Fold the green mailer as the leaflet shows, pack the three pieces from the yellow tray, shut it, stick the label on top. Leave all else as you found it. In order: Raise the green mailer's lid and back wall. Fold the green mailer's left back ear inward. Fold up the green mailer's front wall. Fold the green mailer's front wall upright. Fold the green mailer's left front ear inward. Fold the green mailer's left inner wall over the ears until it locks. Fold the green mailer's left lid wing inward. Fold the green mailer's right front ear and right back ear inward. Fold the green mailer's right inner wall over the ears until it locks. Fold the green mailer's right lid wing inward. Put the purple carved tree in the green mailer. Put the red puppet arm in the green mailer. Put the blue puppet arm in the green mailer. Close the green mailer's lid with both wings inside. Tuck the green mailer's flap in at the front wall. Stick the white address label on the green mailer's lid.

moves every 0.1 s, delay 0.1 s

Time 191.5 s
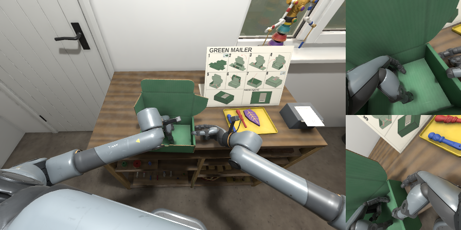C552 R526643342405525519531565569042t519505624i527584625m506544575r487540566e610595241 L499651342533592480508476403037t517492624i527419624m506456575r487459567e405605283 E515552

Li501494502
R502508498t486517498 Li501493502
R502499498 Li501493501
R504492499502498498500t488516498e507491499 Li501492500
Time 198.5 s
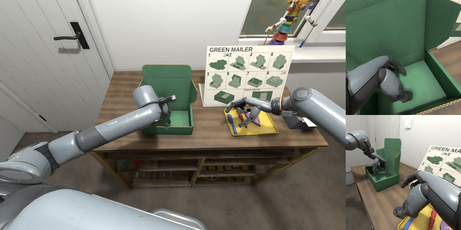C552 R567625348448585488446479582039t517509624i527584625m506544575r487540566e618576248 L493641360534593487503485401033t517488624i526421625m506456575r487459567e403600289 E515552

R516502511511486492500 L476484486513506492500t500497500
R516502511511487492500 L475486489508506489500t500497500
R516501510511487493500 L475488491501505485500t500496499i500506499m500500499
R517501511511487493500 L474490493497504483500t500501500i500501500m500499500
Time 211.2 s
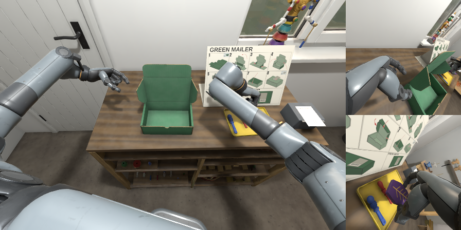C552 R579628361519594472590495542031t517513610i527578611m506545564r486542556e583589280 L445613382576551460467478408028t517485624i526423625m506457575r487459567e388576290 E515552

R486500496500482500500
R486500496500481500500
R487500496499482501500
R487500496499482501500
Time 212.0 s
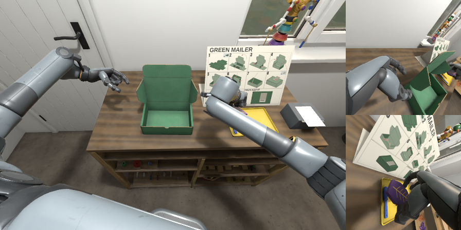C552 R567629359531594486554495584031t517513610i527578611m506545564r486542556e594591271 L445613381576552460467478408028t517485624i526423625m506457575r487459567e388576290 E515552

R487500496500482500500
R487500496500482500500
R486500496500481501500e509502489
R487500496500481501500
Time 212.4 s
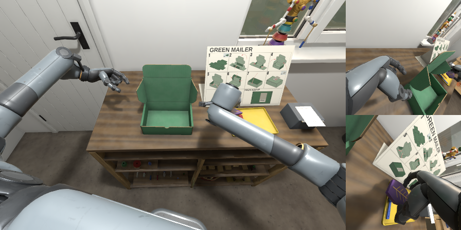C552 R561629357534594495528495596031t517513610i527578611m506545564r486542556e598591267 L445613381576551460467478408028t517485624i526423625m506457575r487459567e388576290 E515552

R487499496500482500500
R487500496500482500500
R487500496500482501500
R487500496500482501500
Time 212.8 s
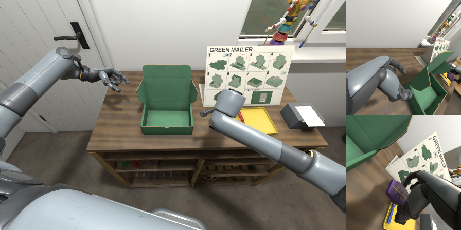C552 R556629356534594503504495600031t517513610i527578611m506545564r486542556e601590264 L445613381576551460467478408028t517485624i526423625m506457575r487459567e388576290 E515552

R488500496500482500500
R488500496500481500500
R488500496500481501500
R488500496500482501500e509491496
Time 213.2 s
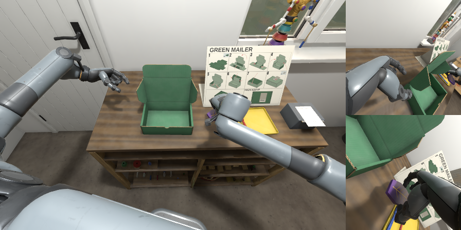C552 R550629355531594514472495596031t517513610i527578611m506545564r486542556e606588260 L445613381576552460467478408028t517485624i526423625m506457575r487459567e388576290 E515552

R487500496500482501500
R487499497500482500500
R487499497500482500500
R488500496500482501500
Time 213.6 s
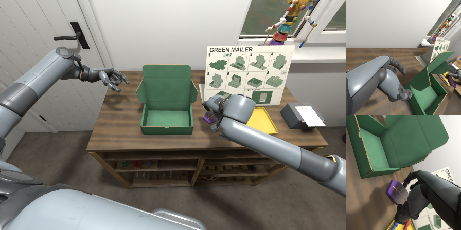C552 R544629353527594522447495584031t517513610i527578611m506545564r486542556e609584259 L445613381576552460467478408028t517485624i526423625m506457575r487459567e388576290 E515552

R488500496499481501500
R489500496499481500500
R488499497500482500500
R487500497500482501500
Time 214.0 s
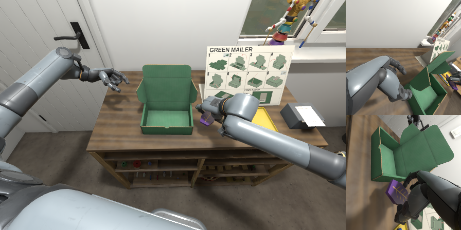C552 R538629352519594528425496566031t517513610i527578611m506545564r486542556e611579260 L445613381576552460467478408028t517485624i526423625m506457575r487459567e388576290 E515552

R487499497500482501500
R487499497500482501500
R484500497500482500500
R475501502500485500500
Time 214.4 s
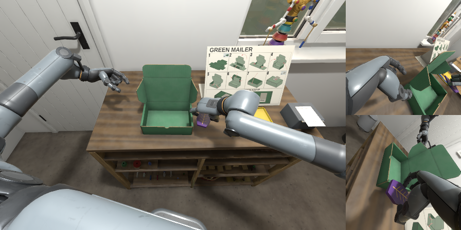C552 R533629351511594532411495546031t517513610i527578611m506545564r486542556e612575262 L445613381576552460467478408028t517485624i526423625m506457575r487459567e388576290 E515552

R463502506499489500500e482498526
R454502510499494500500e473505530
R450502513e467511529
R448502514
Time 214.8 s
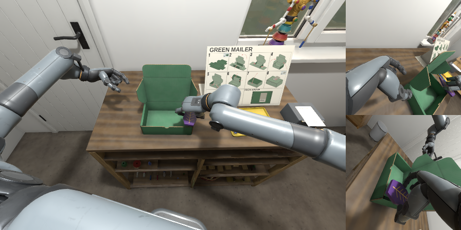C552 R516630354507594533406496533031t517513610i527578611m506545564r486542556e605574272 L445613381576552460467477408028t517485624i526423625m506457575r487459567e388576290 E515552

R449502514
R452502513
R457502512
R467501509
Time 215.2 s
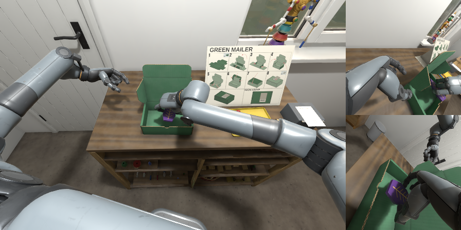C552 R492631361507594533406496533031t517513610i527578611m506545564r486542556e583579286 L445613381576552460467478408028t517485624i526423625m506457575r487459567e388576290 E515552

R477501506
R488500503501500501500
hold
hold
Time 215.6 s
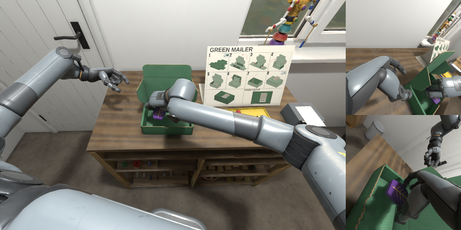C552 R485631363507594533406495533031t517513610i527578611m506545564r486542556e578580288 L445613381576552460467478408028t517485624i526423625m506457575r487459567e388576290 E515552

hold
hold
R499510501
R499521501
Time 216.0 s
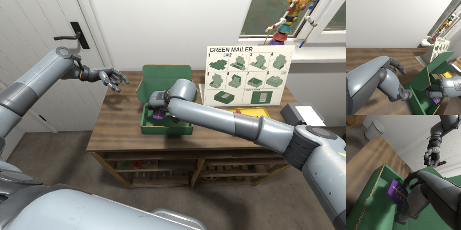C552 R485633364507594533406495533031t517513610i527578611m506545564r486542556e577581288 L445613382576552460467478408028t517485624i526423625m506457575r487459567e388576290 E515552

R499530500
R500534500
R500532499
R500527499
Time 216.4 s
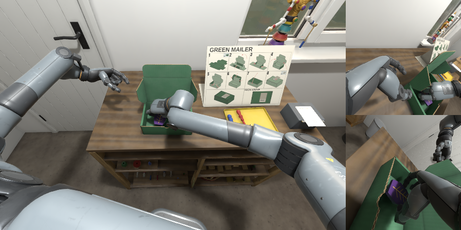C552 R485647364507594533406495533031t517513610i527578611m506545564r486542556e574587286 L445613381576552460467478408028t517485624i526423625m506457575r487459567e388576290 E515552

R501520500
R501516499
R500508500
R500502500
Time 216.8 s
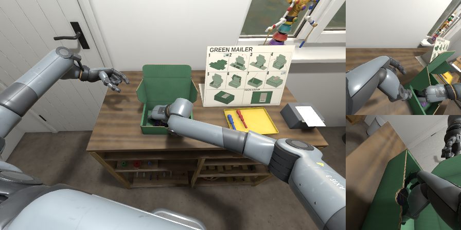C552 R485653364507594533406495533031t517513610i527578611m506545564r486542556e572590285 L445613382576552460467478408028t517485624i526423625m506457575r487459567e388576290 E515552

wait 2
R500500500t501504500i499497500
R500498499t500501500i500499500
R500497499t500499501i500501501
R500496499t500499503i500501503
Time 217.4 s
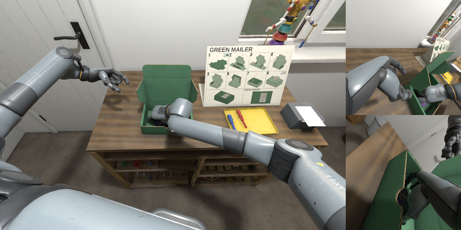C552 R485653364507594533406495533032t517513610i527579611m506545564r486542556e572590285 L445613381576552460467478408028t517485624i526423625m506457575r487459567e388576290 E515552

R500495499t500498504i500502504
R500494499t500498504i500502504
R500486499t500497504i500504505m500499504r500499504
R500477500i500504504m500500506r500498506e507487506
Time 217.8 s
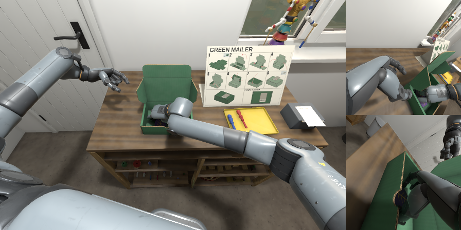C552 R485650363507594533406495533037t516510615i527582616m506545564r486542557e573588285 L445613381576552460467478408028t517485624i526423625m506457575r487459567e388576290 E515552

R500467500t500497502m500500506r500498507
R502460500m500500506r500499506
R512459498m500499505
R525464495r500500502
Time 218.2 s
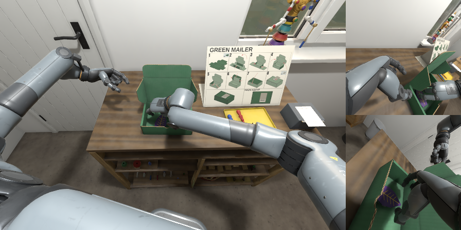C552 R485638363507594534406495533041t516507618i527585620m506544571r487540564e577583287 L445613381576551460467478408028t517485624i526423625m506457575r487459567e388576290 E515552

R539478491t501500500m500500502r500500501
R549491489
R554498489
R554499488
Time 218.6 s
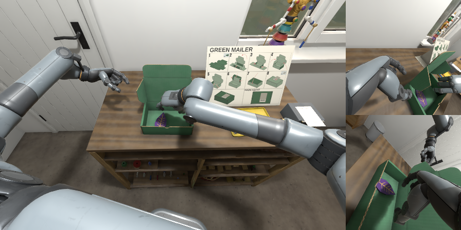C552 R503627359506594534406495533041t517507618i527585620m506544575r487540566e596576279 L445613381576551460467478408028t517485624i526423625m506457575r487459567e388576290 E515552

R553499488 L500500500
R554500490
R554502497499497500500
R553504505499494500500
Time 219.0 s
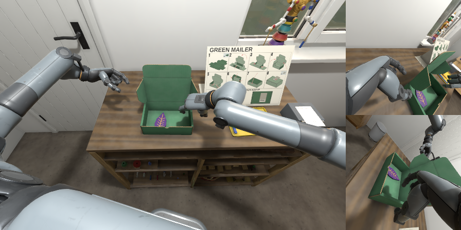C552 R527627354506594534405495532041t517507618i527585620m506544575r487540566e611570267 L445613382576551460467478408028t517485624i526423625m506457575r487459567e388576290 E515552

R552505513500492500500
R551507517500491501500
R550507518499491501500
R548507517499491501500
